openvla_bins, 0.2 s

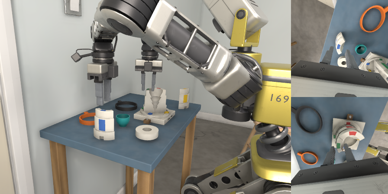R 11 -39 904, -4 96 26, 99 6 -9, 30. L -136 8 688, -3 96 27, 29 -25 92, 38. Base. Camera 333, 4 -96 -27

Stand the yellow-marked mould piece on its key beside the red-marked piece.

139 117 134 128 137 131 69 128 128 128 128 128 128 89 128 128 128
